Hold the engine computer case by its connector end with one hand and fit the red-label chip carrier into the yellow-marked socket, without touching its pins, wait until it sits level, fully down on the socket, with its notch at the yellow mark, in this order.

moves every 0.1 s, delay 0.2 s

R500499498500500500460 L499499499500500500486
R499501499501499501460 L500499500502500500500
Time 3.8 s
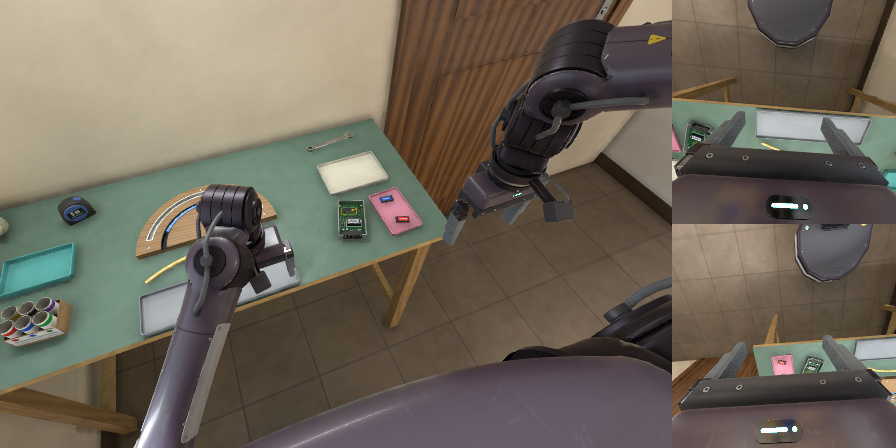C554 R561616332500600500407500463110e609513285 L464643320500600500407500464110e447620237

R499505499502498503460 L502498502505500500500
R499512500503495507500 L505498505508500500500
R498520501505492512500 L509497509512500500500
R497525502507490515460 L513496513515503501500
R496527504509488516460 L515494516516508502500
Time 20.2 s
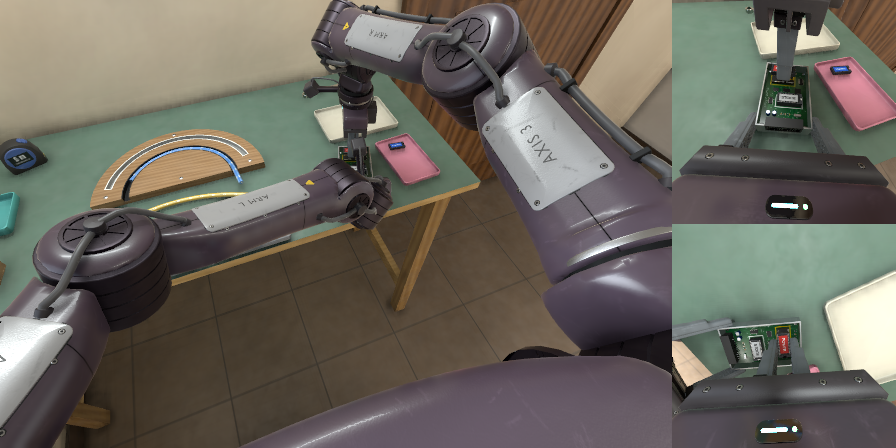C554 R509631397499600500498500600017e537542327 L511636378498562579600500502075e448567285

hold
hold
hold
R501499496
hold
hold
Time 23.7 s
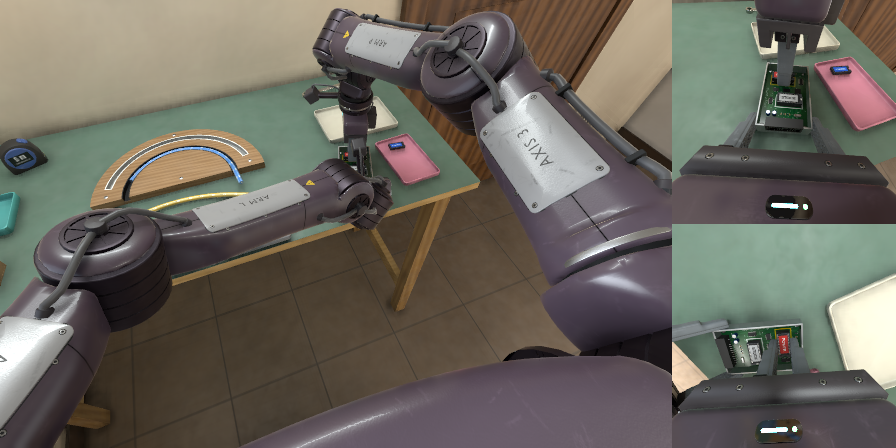C554 R509634397500600500497500600017e536545327 L511636378498561579600500503075e448567285

R500512496
R500513496
hold
hold
hold
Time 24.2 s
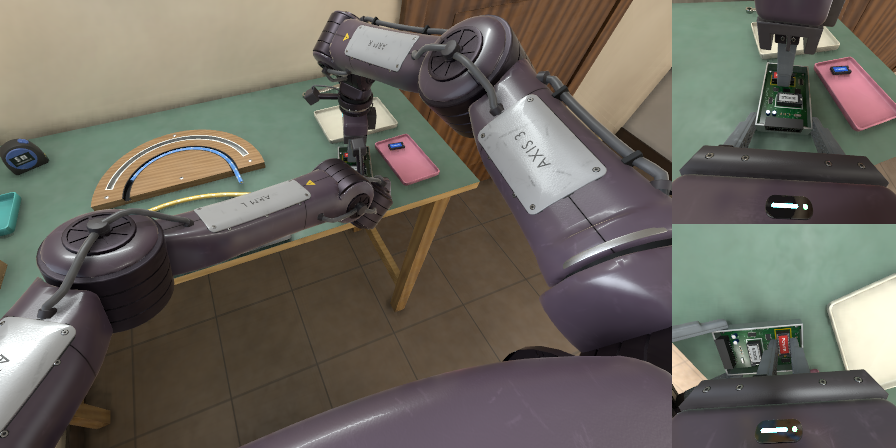C554 R509635398499600500497500600017e535546328 L511636379498561579600500503075e448568286

R500513496
R500514496
hold
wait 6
R500509496
R500505496
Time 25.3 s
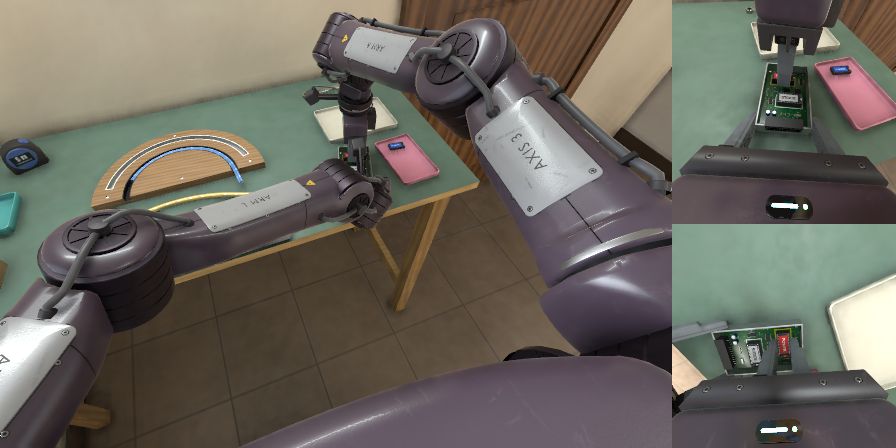C554 R509635398500600500497500600017e535546328 L511636379498561579600500503075e448568286

R500502496
R500500496500499500510
R500500496500499500506
hold
hold
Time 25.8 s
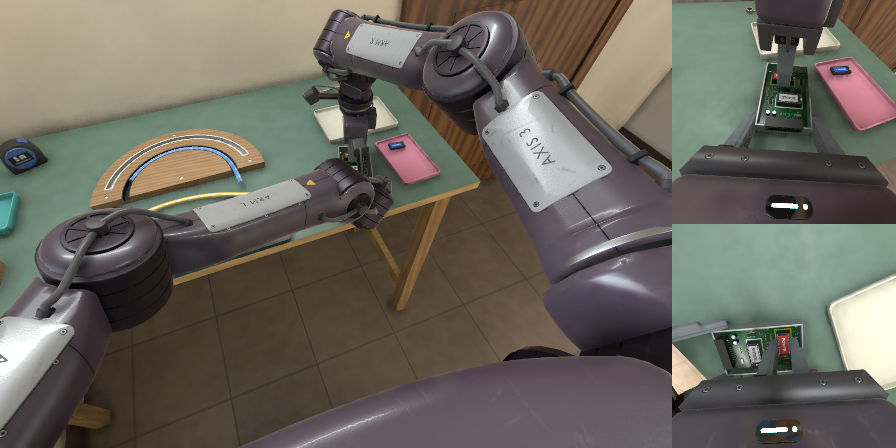C554 R509634397500600500497500600017e537544327 L511636378497561579600500503075e448567285

hold
hold
R501496497
R501489497
R500481497 L499499498
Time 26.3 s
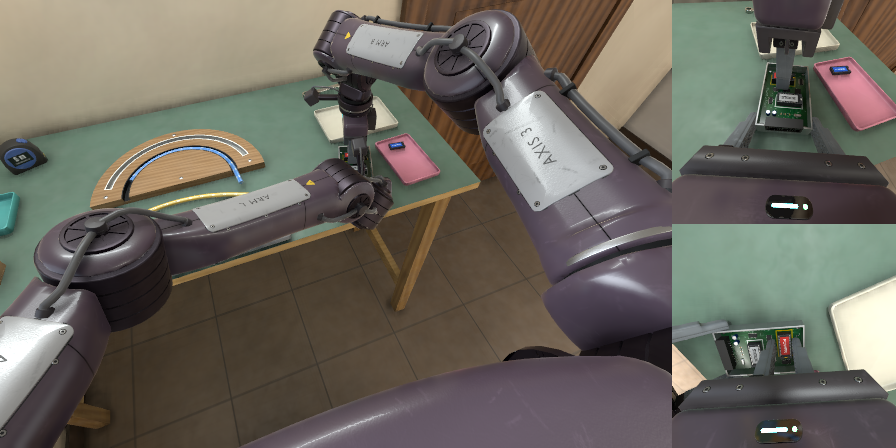C554 R509634397500600500496500600023e537544327 L511636378498561579600500502075e448567285

R500471497
R500465497
R500464497
R500469496
R501477497
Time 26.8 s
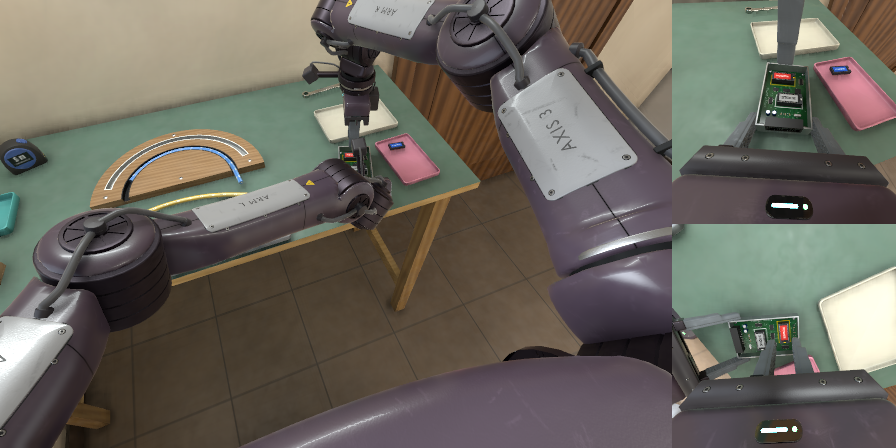C554 R509619397499600500496500600023e538535326 L511636378498561579600500502075e448567285

R500485497
R500492497
hold
hold
hold
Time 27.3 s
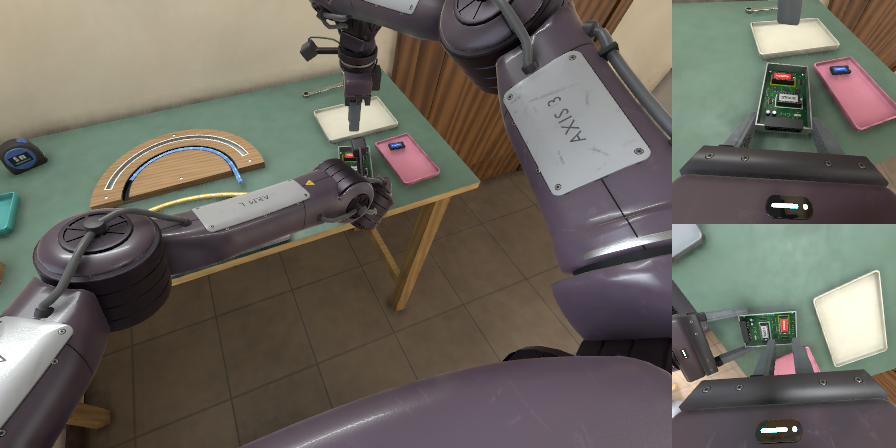C554 R509612397500600500496500600023e537531325 L511636378498561579600500502075e448567285

hold
hold
R500500497
hold
hold
hold
L499499499500500500521
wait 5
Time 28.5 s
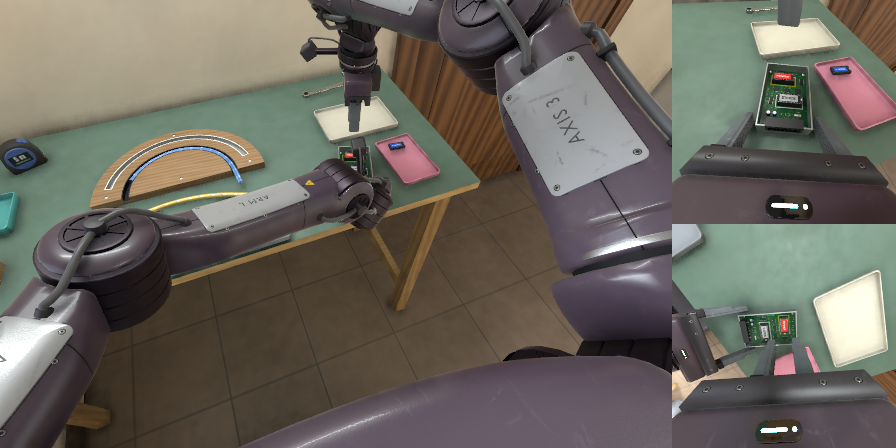C554 R509612397500600500496500600023e537531325 L511636378498561579600500502096e448567285

L500495494
L500490487
L500485480
L500481474
L500480474
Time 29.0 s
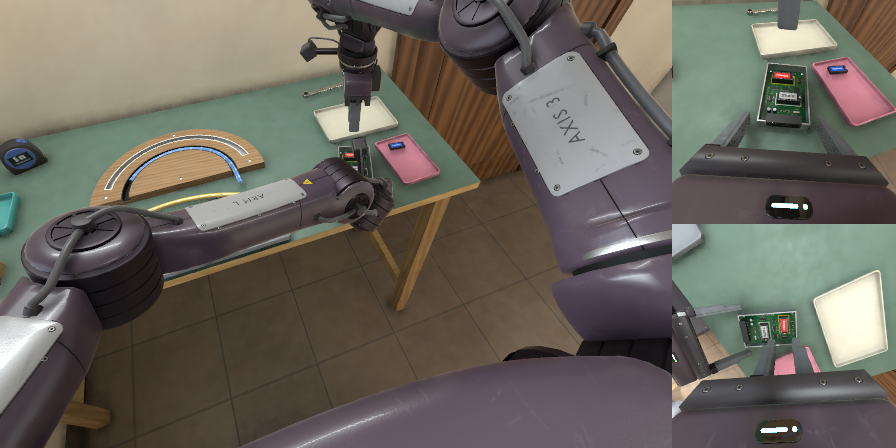C554 R509612397500600500496500600023e537531325 L511632373498561579600500502096e444566285

L499482478
L499488485
L500495493
hold
hold
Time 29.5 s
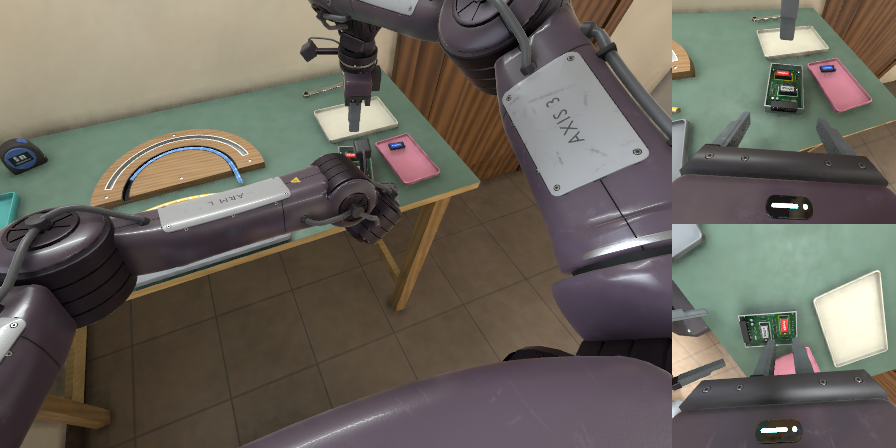C554 R509612397500600500496500600023e537531325 L512625364498561579600500502096e439566285

hold
hold
hold
hold
hold
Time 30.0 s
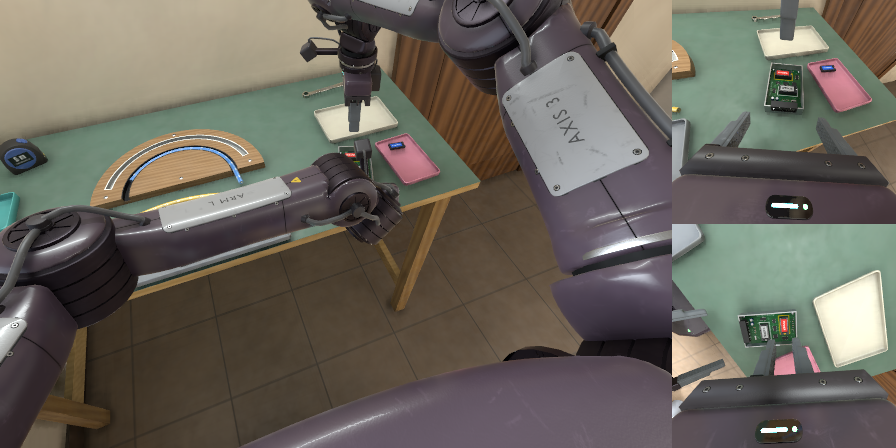C554 R509612397500600500496500600023e537531325 L512625364498561579600500502096e439566285

hold
hold
hold
hold
hold
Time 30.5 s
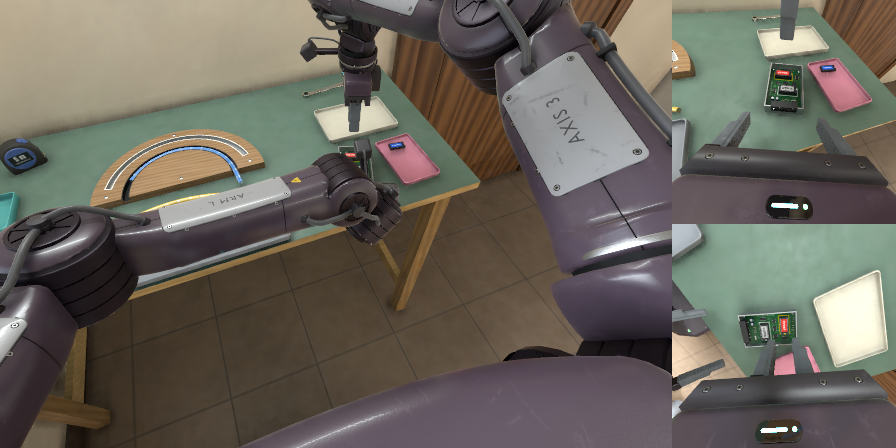C554 R509612397500600500496500600023e537531325 L512625364498562579600500502096e439566285

hold
hold
hold
hold
hold
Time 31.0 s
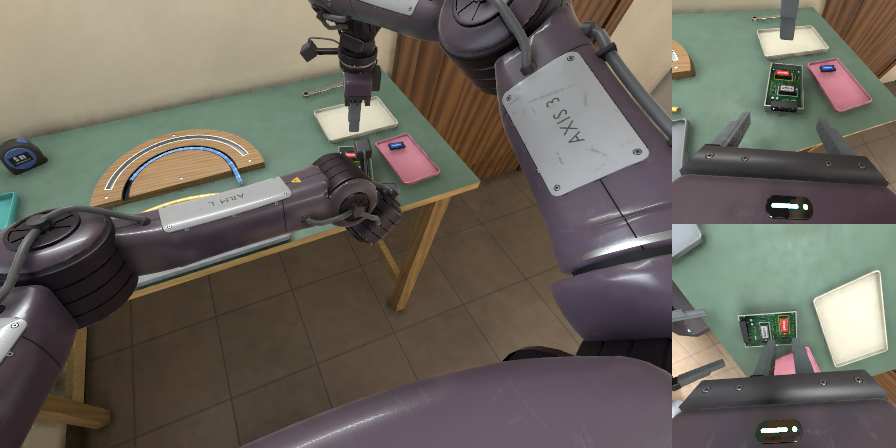C554 R509612397500600500496500600023e537531325 L512625364498562579600500502096e439566285

done
